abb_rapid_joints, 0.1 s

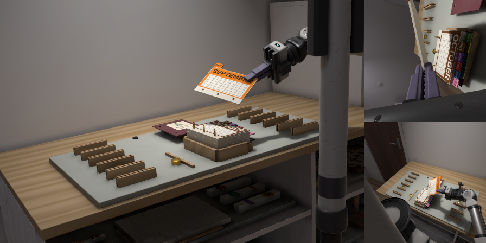R joints 71 68 -93 122 127 -60 1, 596 148 191, -19 91 -38, 48 -25 -84, 2. Torso joints 690. Base. Camera -604 544 418, 95 -16 -26, -18 -98 -8
MoveAbsJ [71.3,67.8,-93.1,121.6,127.3,-60.1,0.5], vmax, fine, tool0;
g_MoveTo 2.2;
Set_torso [689.9];
Set_base [0.0,0.0,0.0];

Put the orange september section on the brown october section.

MoveAbsJ [76.0,65.4,-99.6,127.1,125.3,-51.9,6.6], vmax, fine, tool0;
g_MoveTo 0.2;
Set_base [-0.1,0.1,0.0];
